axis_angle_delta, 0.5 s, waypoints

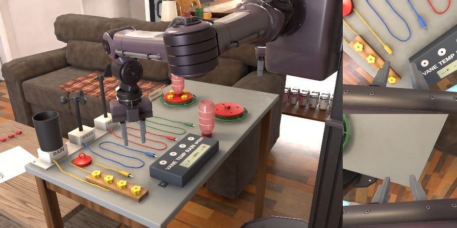R 365 -313 122, 0 0 -100, 54 -84 0, 38. L 337 457 120, 0 -1 -100, -55 -84 1, 39. Base. Camera -325 987 577, 63 -66 -41, -73 -68 -4

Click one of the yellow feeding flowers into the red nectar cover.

right position: 0.0 0.0 0.0; rotation: -0.94 0.22 -0.25 0.2
left position: -7.3 7.0 -6.1; rotation: 0.06 0.01 -1.00 11.8
base: 0.0 0.0 0.0
